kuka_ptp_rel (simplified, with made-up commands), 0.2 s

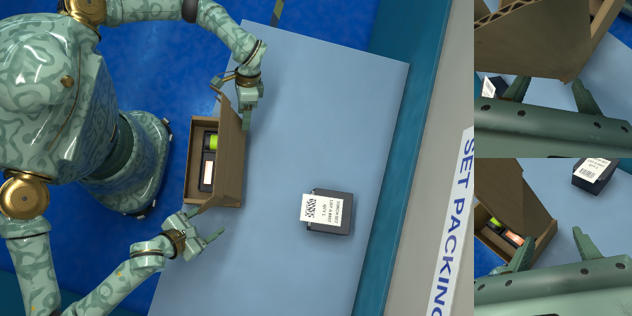R joints 72 69 -54 127 -120 62 -14, 522 -197 166, 52 55 -66, 77 -63 9, 64. L joints 65 32 -39 100 117 -110 -75, 545 104 115, 6 -59 -81, -30 76 -57, 68. Torso joints 227. Base. Camera 608 -219 1241, -5 18 -98, 98 21 -1

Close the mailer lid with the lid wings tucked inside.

R: PTP_REL {A1 0.08, A2 -1.93, A3 -0.17, A4 2.95, A5 -4.03, A6 9.05, A7 18.35}
R: GRIP(72.3)
L: PTP_REL {A1 -1.88, A2 -0.53, A3 0.46, A4 2.07, A5 -4.84, A6 -0.96, A7 -8.46}
L: GRIP(72.9)
